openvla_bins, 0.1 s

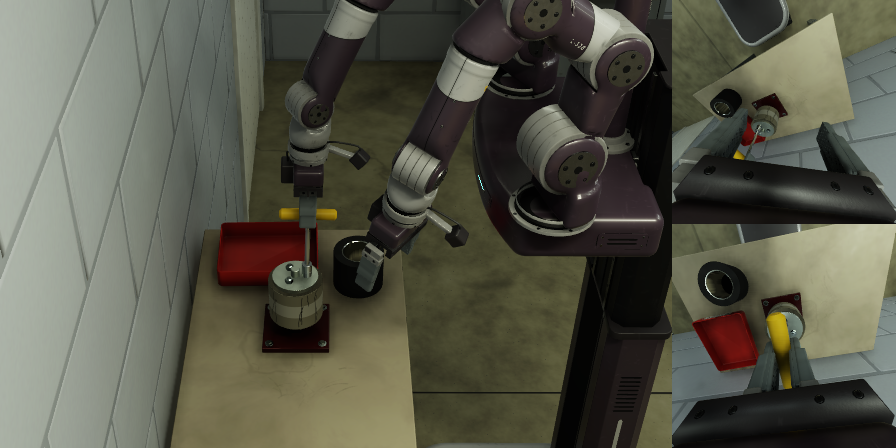R -49 -13 1812, -3 80 60, 2 60 -80, 19. L 76 59 1624, -18 63 76, -61 53 -59, 94. Base. Camera 1367, 0 -79 -61

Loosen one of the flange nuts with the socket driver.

128 128 128 128 128 128 1 128 128 128 128 128 128 255 128 128 128
